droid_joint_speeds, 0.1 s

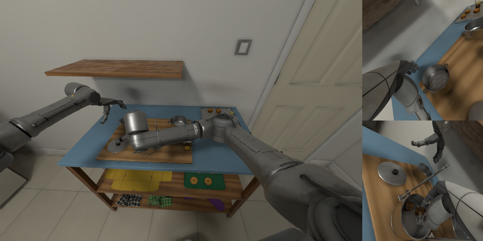R joints 70 23 -71 109 33 -97 73, 618 60 79, 7 -19 -98, 97 26 2, 11, tips 15 31 134, 16 69 135, 7 47 72, -11 45 63. L joints 70 49 -59 76 79 -56 5, 820 228 115, 1 -1 -100, -82 57 -1, 104, tips 6 32 120, 25 -134 120, 7 -133 121, -11 -135 117. Torso joints 641. Base. Head -14 38. Camera 141 -19 552, 76 -19 -62, -24 -97 0

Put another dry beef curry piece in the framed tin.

[-0.12, -0.06, -0.11, -0.12, -0.16, 0.12, 0.02, 1.00, 0.000, 0.000, 0.000, 0.000, 0.000, 0.000, 0.000, 0.000, 0.000, 0.000, 0.000, 0.000, 0.00, 0.00, 0.00, 0.00, 0.00, 0.00, 0.00, 0.00, 0.000, 0.000, 0.000, 0.000, 0.000, 0.000, 0.000, 0.000, 0.000, 0.000, 0.000, 0.000, 0.000, 0.000, 0.000, 0.00, 0.00, 0.00]
